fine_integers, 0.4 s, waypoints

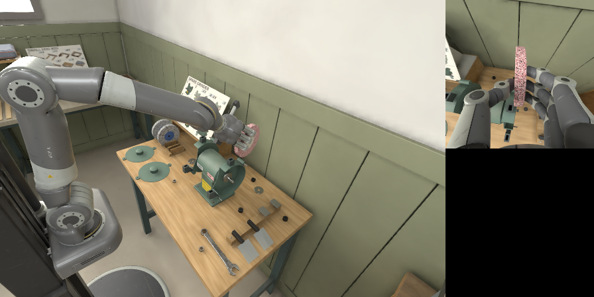R 673 -110 395, 77 11 -62, 14 -99 1, 14, tips 0 -20 175, 30 17 178, 0 17 178, -30 17 177. Base. Camera 125 -645 882, 52 62 -58, 79 -61 5
67255,-10982,39546,-27726,-2013,-13361,1377,0,-1980,17520,3034,1736,17801,0,1727,17761,-3034,1713,17708,0,0,0

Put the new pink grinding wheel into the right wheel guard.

63189,-22916,31928,-27734,-699,-14381,0,0,720,16218,3034,141,17104,0,318,17188,-3034,252,17158,-1,0,-3
